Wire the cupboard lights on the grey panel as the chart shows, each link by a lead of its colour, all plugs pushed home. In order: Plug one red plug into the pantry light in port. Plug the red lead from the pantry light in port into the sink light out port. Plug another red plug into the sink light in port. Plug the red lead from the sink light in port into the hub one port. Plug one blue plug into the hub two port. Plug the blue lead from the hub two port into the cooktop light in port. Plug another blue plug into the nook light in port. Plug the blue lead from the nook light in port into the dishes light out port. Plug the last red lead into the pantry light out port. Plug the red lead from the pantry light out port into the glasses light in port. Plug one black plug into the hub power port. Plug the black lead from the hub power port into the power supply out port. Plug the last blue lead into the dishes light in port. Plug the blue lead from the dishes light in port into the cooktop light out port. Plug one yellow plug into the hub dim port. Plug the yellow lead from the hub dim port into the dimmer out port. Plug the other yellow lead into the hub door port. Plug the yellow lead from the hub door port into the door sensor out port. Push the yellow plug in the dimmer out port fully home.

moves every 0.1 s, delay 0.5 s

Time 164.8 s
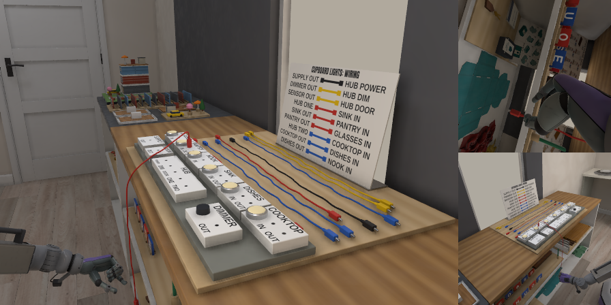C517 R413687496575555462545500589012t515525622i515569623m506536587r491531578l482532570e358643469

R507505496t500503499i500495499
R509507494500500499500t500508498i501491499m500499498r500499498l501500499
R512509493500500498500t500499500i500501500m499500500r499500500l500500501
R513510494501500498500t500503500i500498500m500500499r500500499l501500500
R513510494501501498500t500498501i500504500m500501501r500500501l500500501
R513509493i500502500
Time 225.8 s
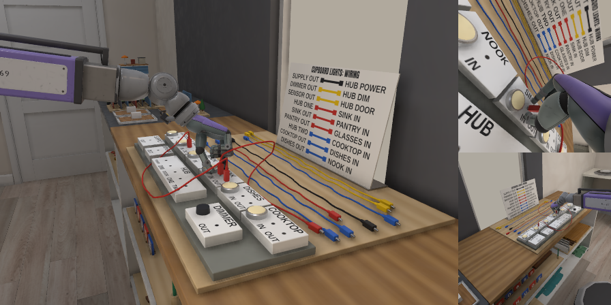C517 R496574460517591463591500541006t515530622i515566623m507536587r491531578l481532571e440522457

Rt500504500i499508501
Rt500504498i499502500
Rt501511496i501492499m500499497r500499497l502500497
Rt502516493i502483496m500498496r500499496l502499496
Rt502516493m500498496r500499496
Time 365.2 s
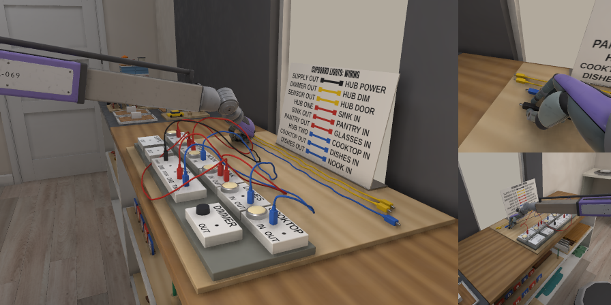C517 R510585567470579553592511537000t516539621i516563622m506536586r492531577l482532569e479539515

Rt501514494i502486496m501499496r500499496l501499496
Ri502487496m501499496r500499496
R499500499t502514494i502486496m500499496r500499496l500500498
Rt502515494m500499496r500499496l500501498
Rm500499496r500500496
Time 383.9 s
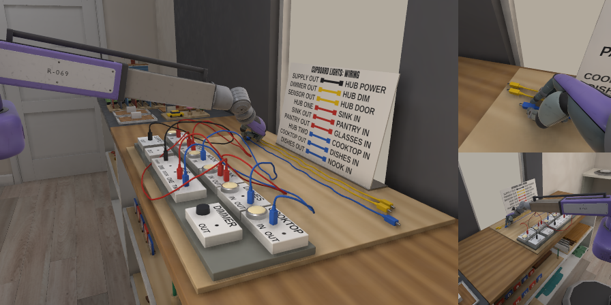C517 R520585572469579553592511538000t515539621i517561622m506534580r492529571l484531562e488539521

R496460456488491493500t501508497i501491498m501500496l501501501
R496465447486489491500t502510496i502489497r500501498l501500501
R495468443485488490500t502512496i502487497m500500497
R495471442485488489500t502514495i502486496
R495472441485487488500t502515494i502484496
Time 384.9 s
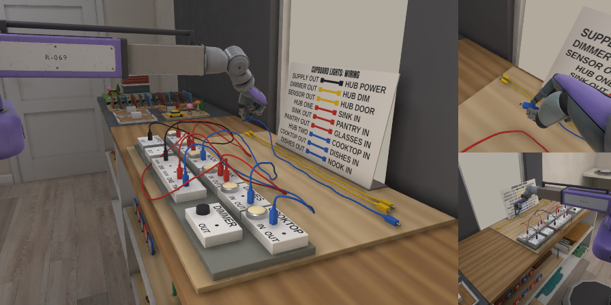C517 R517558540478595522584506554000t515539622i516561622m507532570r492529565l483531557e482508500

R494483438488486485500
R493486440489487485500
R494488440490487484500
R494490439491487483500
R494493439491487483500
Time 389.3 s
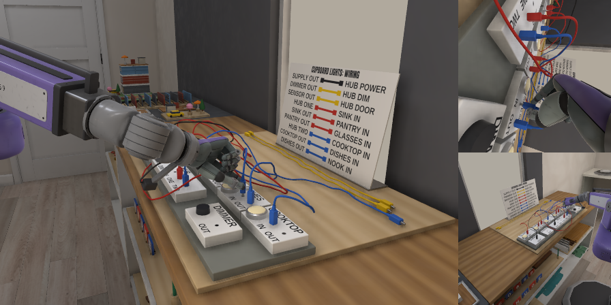C517 R508571427579561494513494599000t515539622i516561622m507533571r492529565l483531557e445533413

R505498500500500527500t503518492i503481494
R504499499500500523500t503518492i503480494
R502499500500500514500t503517493i503482495
Rt504515494i503484495
Rt504518493i503482495
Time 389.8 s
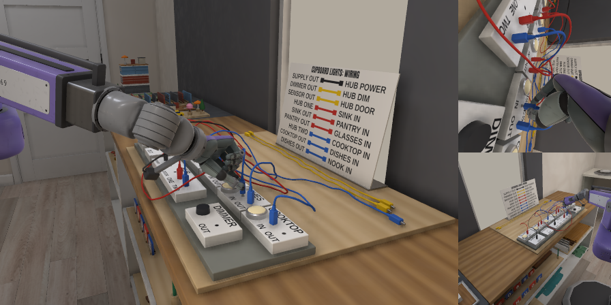C517 R508571428563577494513497599000t514540621i516561622m507533570r492529564l483531557e455525412

Rt504520491i503480493
hold
hold
hold
R499502499t505521491i504479493
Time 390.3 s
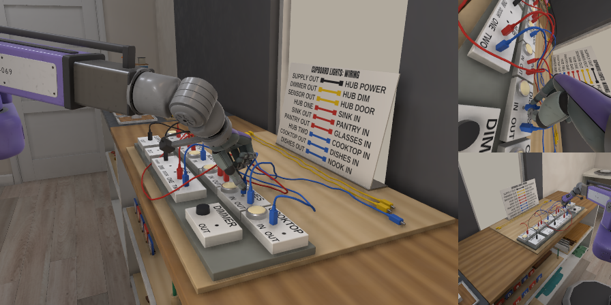C517 R509571428541591495513500599000t513539622i516560622m507533570r492529564l483531557e465521411

R498504499t505522490i504478492
R499505499
R500506498
R501506498
R501507498
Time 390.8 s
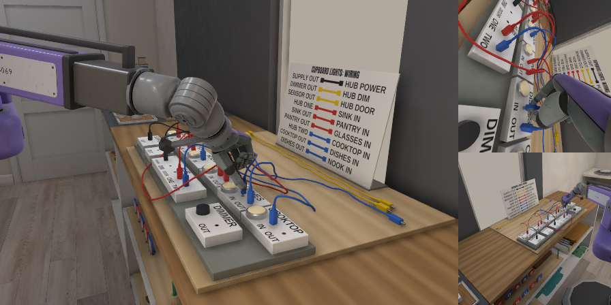C517 R509571428541591495513500599000t512540622i517560622m507533570r492529564l483531557e465521411

R502508498
R502508498
R502508498
R502509498
hold
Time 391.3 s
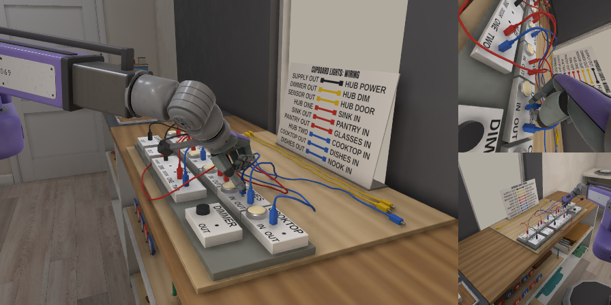C517 R508573428541591495513499599000t509541621i520559622m506533570r492529564l483531557e465522411

hold
hold
hold
R502503499
R503503499
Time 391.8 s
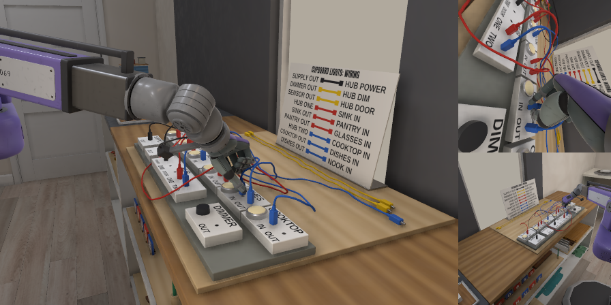C517 R508574427541591495513499599000t507542620i521558622m506533570r492529564l483531557e465524411

hold
R502504498
R502505498
hold
R503505499
hold
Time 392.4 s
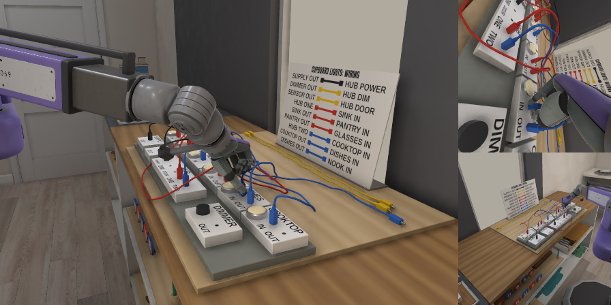C517 R508574427541591495513499599000t507542620i521558622m506533570r492529564l483531557e465524411

R502505498
hold
hold
hold
R502503499t510517493i499481493m501500501r499500500l500500501
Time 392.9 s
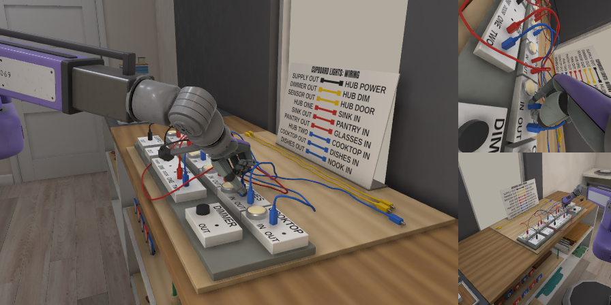C517 R509575427541591495513499599000t507542620i521558622m506533570r492529564l483531557e465524411

R502502499t509506498i498489497m500501507r499500504l501499504
R502501499t508493501i495503500m500502512r499501507l500501508
R502501498t508489502i495507501m499503513r499502511l500502512
Rt507490501i496508501m500502509r499502510
R502500499t502493500i497505500m500502506r500501507
Rt500498500i498502500r500502505
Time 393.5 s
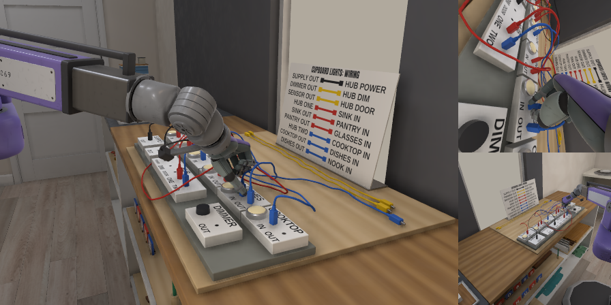C517 R508575427541591495513499599000t507541621i521559622m507533571r492529566l483530558e465524411

Rl500501502
hold
Ri499499500r500501501l500500501
Ri499498500r500500499
hold
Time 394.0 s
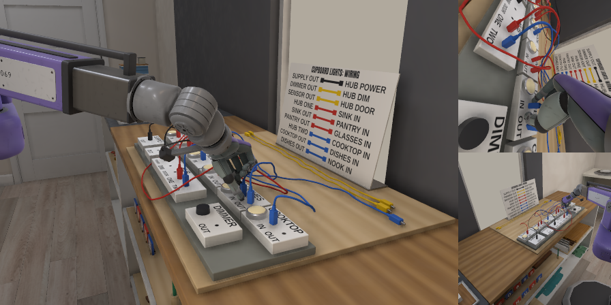C517 R509575427541591495513500599008t516529622i515568623m506536586r491531579l482532570e465524410

R497495501i499498500
R494487501i500498500
R492471501r500499499
R492456501
R500446500500502499500
R512444499499506497500r500500499
R532454498499513494500
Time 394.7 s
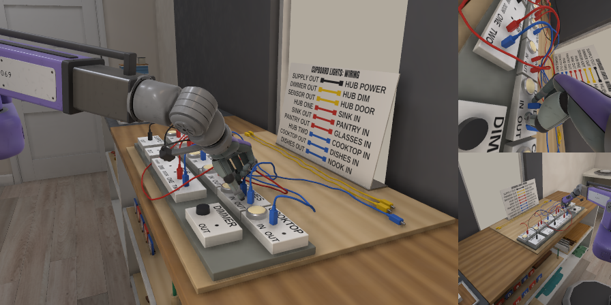C517 R508574427541591495513500599007t515529622i515567623m506536587r491532580l482532571e464522411

R549469497498519491500
R561484496497523489500
R564494496495525489500
R563502496495525489500
R561507496494524489500
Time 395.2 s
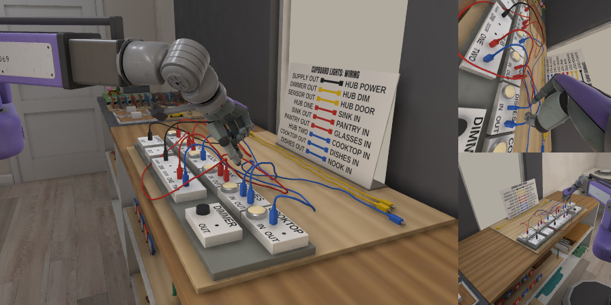C517 R510551427543590491519501598007t515529622i515566623m506536587r491532579l482532571e464503412

R560514497493523489500
R556519497492521490500
R552525498492520492500
R549528498493519493500
R546530499493517493500
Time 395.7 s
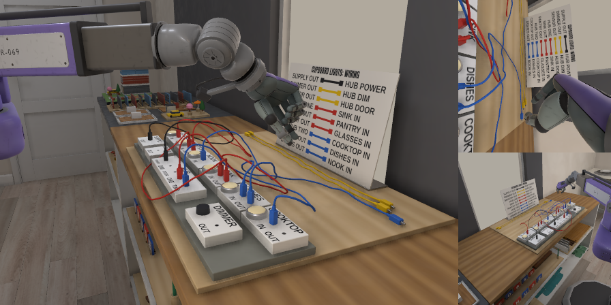C517 R540546423548581467556501583007t515529622i515566623m506536587r491532579l482532571e481504422

R542532499493515494500
R539534499493514495500
R536536499494514496500
R529537500495511497500
R521534500496508497500
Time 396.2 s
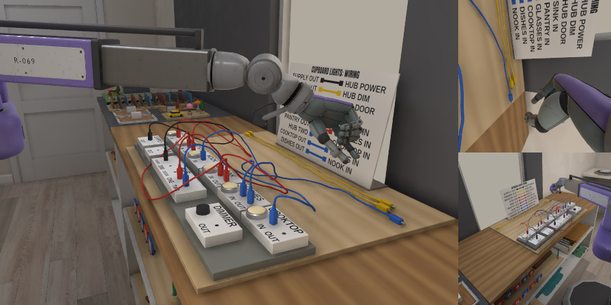C517 R567557420541570442581501558006t515529622i515566623m506536587r491532579l482532571e502519435

R512526500497504498500
R504516500
R500506500
hold
hold
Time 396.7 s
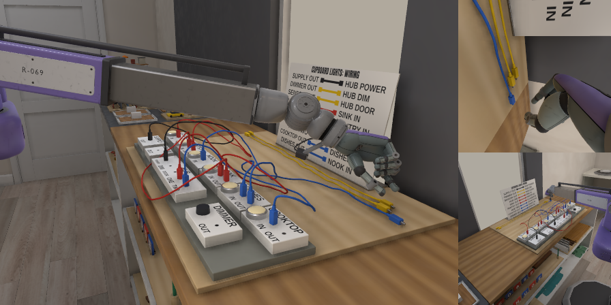C517 R584574418530562427592500538007t515529622i515566623m506536587r491532579l482532571e520537444

hold
hold
hold
R498498499
hold
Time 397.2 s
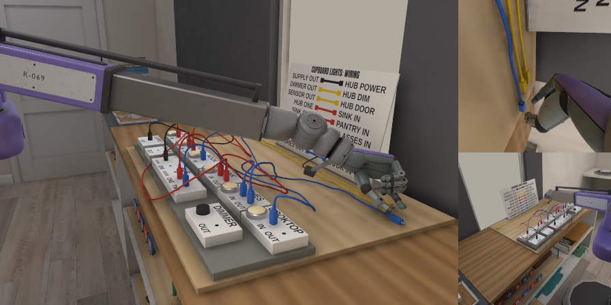C517 R586580418529560425593500536007t515529622i515566623m506536587r491532579l482532571e522542445

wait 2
R499502500
R499505499501499500500
R499508499
R499508499
R499508500
R499506500t500503500i501498500
R499503500t500506499i501495499
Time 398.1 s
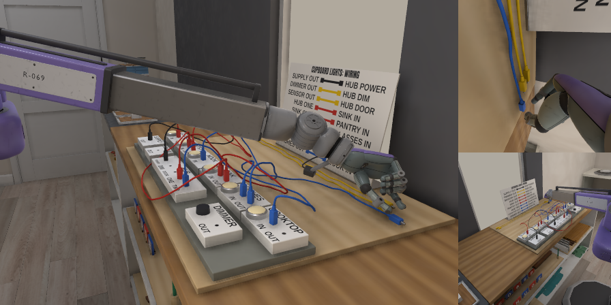C517 R586581418529560425593500536007t515529622i515566623m506536587r491532579l482532571e522543444

R499502500
Rt500505500
Ri499503500
Rt501504500i499504501
Rt501505500
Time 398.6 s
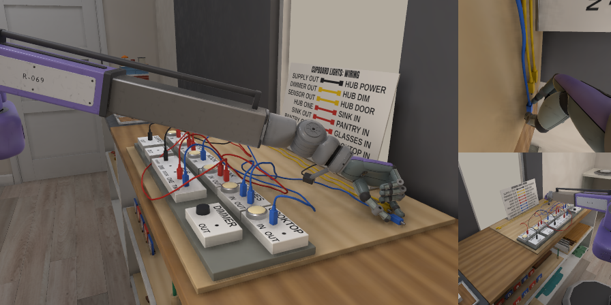C517 R586585418530561426593500537005t515531622i516565623m506536587r491532579l482532571e522546444

Rt501506500
Rt501506500i500498500
Rt501506499i501496499
Rt501506499i501495499
Rt501504498i500501500
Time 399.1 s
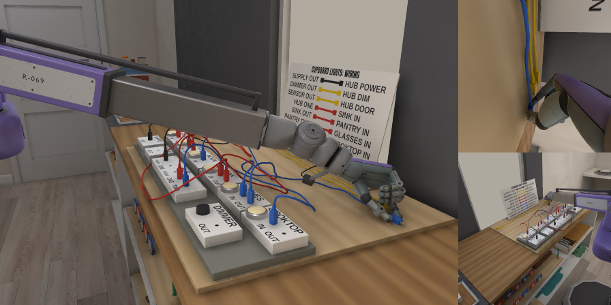C517 R586586418530560426593500537000t514536622i515565622m506536587r491532579l482532571e522546444

Rt502510496i500495499m500499498r500499497l500500499
Rt503516493i501488498m500498496r500499496l501499496
Rt503518492i502484496m500498496r500499496
Rt502512495i501490498m500498496r500499496l502499496
R499496500t502508497i501495499m500498496r500499496l502500496
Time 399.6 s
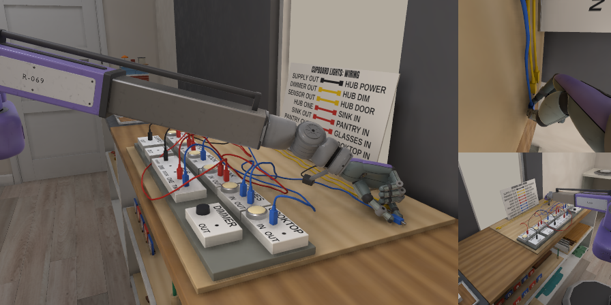C517 R586586418530561426593500537000t514538623i516563622m506537587r491532579l482532571e522546444

R499489500m500498496r500499496l501499496
R497477499501500501500m500498496r500499496l501499496
R493465497504500502500m500498496r500499496l500500497
R487459492509500504500m501499496r500499496
R480459487514500506500m501499496r500499496l500501499
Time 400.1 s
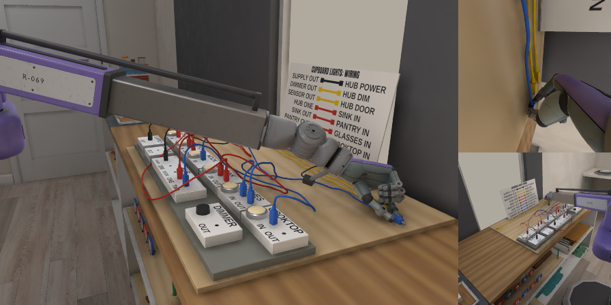C517 R586586418530561426593499537000t514540622i516562622m506536585r491530575l483531565e522546444

R474462484518500507500i501494499m500499496r500500496l500500499
R471464482520500508500t501511496i501492498m500499496r500500496l500500499
R470467482521500509500t501513495i501490498m500499496r500500496l501500499
R468469481522500509500t501514494i501488497m500499496r500500496l501500499
R466470479524500510500t502515494i502486497m500499496
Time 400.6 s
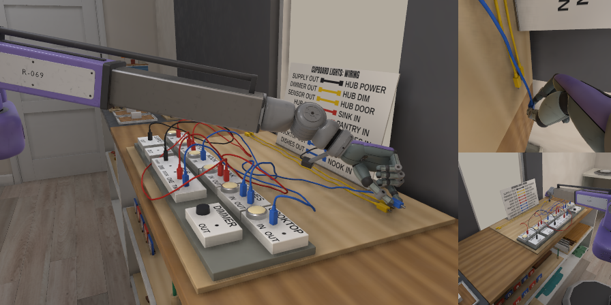C517 R583572416527567431593500537000t515539622i516562622m507535580r492529569l483531560e518529439

R465472478525500511500t503516493i503484496m500499496r500500497
R465475477525500511500m500499496
R464478477526501511500i502486496
R464482477527501512500
R463487476527500512500
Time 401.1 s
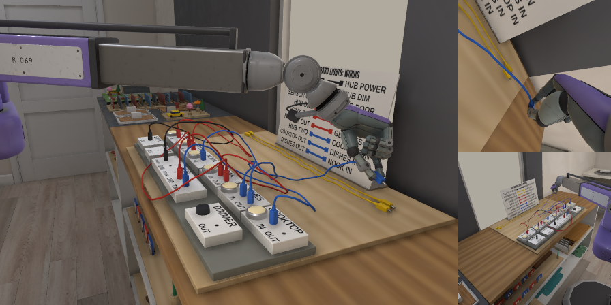C517 R567557408516590459593500537000t514540622i516562622m507534575r492529566l483531557e509507418

R463492475527500512500
R461496475528500512500
R462501476527500512500
R462506476527500512500
R468519480523500511500
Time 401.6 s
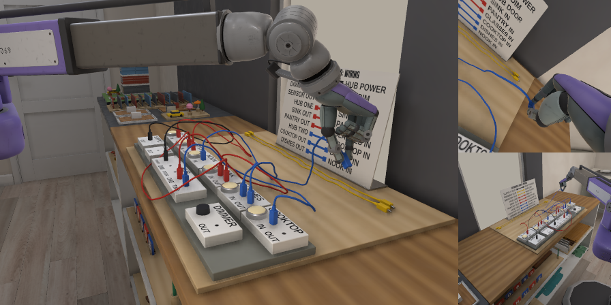C517 R549546399499600502593500537000t514540622i517561622m507533571r492528565l483531557e501497391

R479537487515500508500
R490548495507499504500
R496547498t503512496i501491498
R499534500t503510496i500493498
R500521500t503512495i500491498
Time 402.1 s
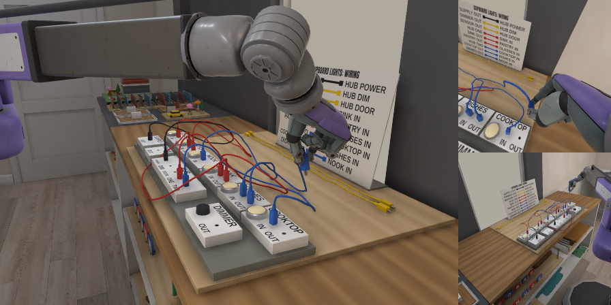C517 R530546389481587546593500537000t514540622i517561622m507533571r492528565l483531557e493506364

R499509501t502511496i500493499
R499502501t502509497i501496499
Rm500500501
Rr500501499l500500502
Rt501508497i500495499m500500502
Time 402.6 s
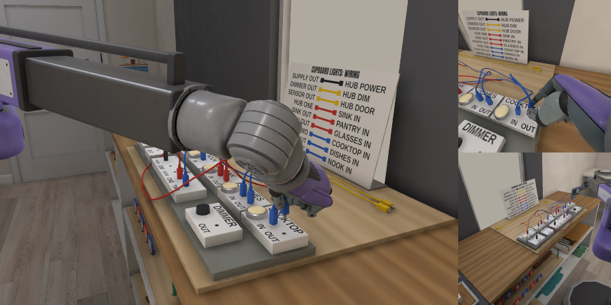C517 R526566387477581554592501538000t515539622i516561622m507533571r492528565l483531557e492525361

hold
hold
hold
R500499502
hold
